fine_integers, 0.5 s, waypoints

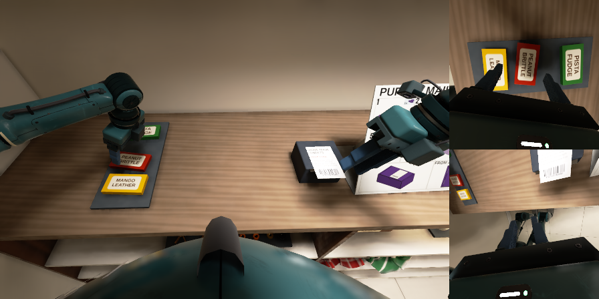R 342 -253 217, 7 42 -90, 5 -91 -42, 30. L 509 278 93, 8 34 -94, 97 -26 -1, 85. Base. Head -1 48. Camera 108 -1 524, 67 -1 -74, -1 -100 0
34218,-25285,21743,-27010,-402,-1127,2997,50864,27801,9332,-22971,-17561,-4060,8537,0,0,0,-140,8333

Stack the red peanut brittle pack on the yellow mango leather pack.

34214,-25277,21733,-26999,-405,-1119,2997,52288,27726,8321,-21419,-19302,-3724,8537,11,-2,0,-160,8331
